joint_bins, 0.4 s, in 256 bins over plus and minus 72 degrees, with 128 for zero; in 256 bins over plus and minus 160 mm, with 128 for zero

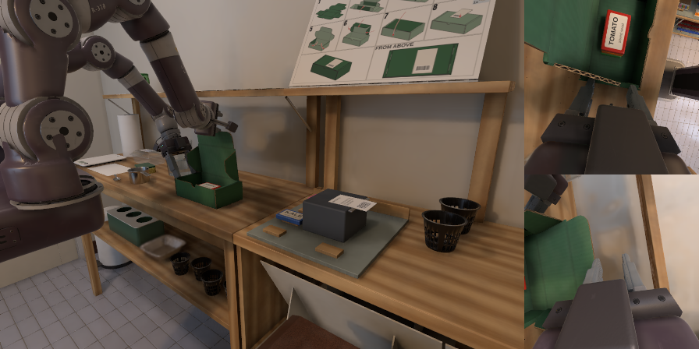R joints -10 7 45 102 -28 -54 -70, 555 -13 1043, 82 54 -20, 24 0 97, 38. L joints 4 32 34 73 38 48 -121, 506 113 869, 1 -46 -89, -100 -1 0, 60. Torso joints 663. Base. Camera -69 -756 1134, 72 64 -27, 66 -75 -3

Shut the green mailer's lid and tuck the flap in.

127 128 134 132 132 120 124 108 128 128 128 128 128 128 128 164 128 128 128 128
